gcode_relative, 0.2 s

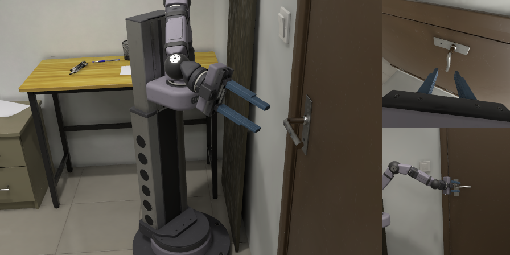R 631 -330 1039, 96 2 -28, 27 15 95, 52. Camera 1132 -1105 1487, -61 65 -46, 74 67 -3

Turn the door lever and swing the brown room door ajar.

G91 G1 X39.5 Y-0.9 Z-6.7 A3.8 B-4.4 C-5.2 S52.3
